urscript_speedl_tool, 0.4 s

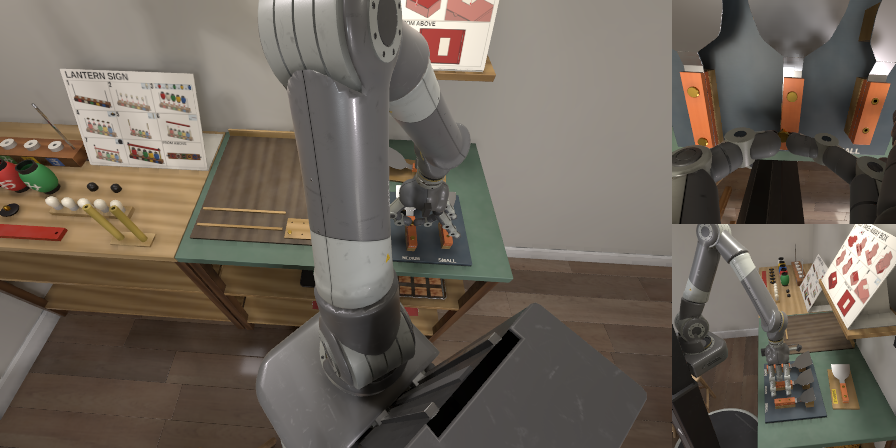R 208 683 466, 0 100 0, 100 0 -7, 4, tips 0 -15 157, 30 113 166, 0 12 160, -30 114 166. Base. Head -40 56. Camera 771, 0 83 56, 100 0 0

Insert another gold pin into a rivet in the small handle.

speedl(in_tool([-0.017, 0.213, 0.012, 0.00, 0.00, 0.00]), a=5)
rq_move(255)
set_thumb([0.000, 0.000, 0.000])
set_index([0.000, 0.000, 0.000])
set_middle([0.000, 0.000, 0.000])
set_ring([0.000, 0.000, 0.000])
set_base([0.000, 0.000, 0.000])
set_head([0.00, 0.00])
